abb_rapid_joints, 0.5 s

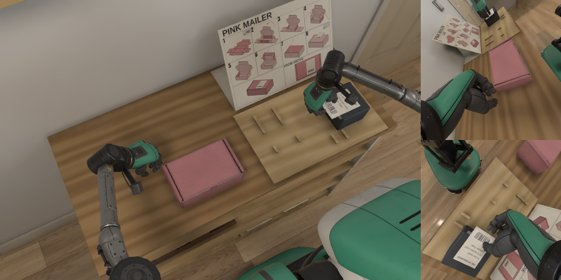R joints 84 51 -72 94 79 -100 -49, 504 -285 926, -1 -64 -77, 0 77 -64, 30, tips 15 25 125, 21 69 125, 4 69 126, -13 70 122, -28 72 110. L joints -50 125 42 78 -33 61 103, 546 312 940, -1 5 -100, -25 97 5, 12, tips 15 -34 124, 21 -60 125, 4 -60 126, -13 -61 121, -27 -63 109. Torso joints 227. Base. Camera 90 361 2004, 39 -21 -90, -45 -89 1
T_ROB_R: MoveAbsJ [84.3,50.9,-71.8,93.5,79.5,-99.7,-49.4], vmax, fine, tool0;
T_ROB_R: g_MoveTo 29.6;
T_ROB_R: Set_thumb [15.1,24.6,124.6];
T_ROB_R: Set_index [21.0,69.2,125.4];
T_ROB_R: Set_middle [4.0,69.3,125.7];
T_ROB_R: Set_ring [-12.7,69.7,121.9];
T_ROB_R: Set_little [-27.6,71.9,109.6];
T_ROB_L: MoveAbsJ [-50.1,125.3,41.6,78.0,-32.9,61.3,103.3], vmax, fine, tool0;
T_ROB_L: g_MoveTo 11.6;
T_ROB_L: Set_thumb [14.7,-33.7,124.4];
T_ROB_L: Set_index [20.9,-60.3,125.5];
T_ROB_L: Set_middle [3.9,-60.4,125.6];
T_ROB_L: Set_ring [-12.6,-60.9,121.5];
T_ROB_L: Set_little [-27.2,-62.8,108.9];
Set_torso [227.0];
Set_base [0.0,0.0,0.0];

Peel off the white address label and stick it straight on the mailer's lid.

T_ROB_R: MoveAbsJ [80.6,53.0,-72.6,92.7,77.2,-95.3,-51.9], vmax, fine, tool0;
T_ROB_R: g_MoveTo 30.1;
T_ROB_R: Set_thumb [15.3,24.6,124.7];
T_ROB_R: Set_index [21.0,68.7,125.5];
T_ROB_R: Set_middle [4.0,70.0,125.0];
T_ROB_R: Set_ring [-12.7,70.0,121.8];
T_ROB_R: Set_little [-27.6,72.5,109.6];
T_ROB_L: MoveAbsJ [-50.2,125.4,41.6,78.0,-32.8,61.3,103.3], vmax, fine, tool0;
T_ROB_L: g_MoveTo 11.8;
T_ROB_L: Set_thumb [14.5,-33.1,124.6];
T_ROB_L: Set_index [20.9,-60.4,125.9];
T_ROB_L: Set_middle [3.9,-61.2,125.9];
T_ROB_L: Set_ring [-12.6,-60.7,121.5];
T_ROB_L: Set_little [-27.3,-63.3,108.8];
Set_base [0.0,-0.1,0.0];
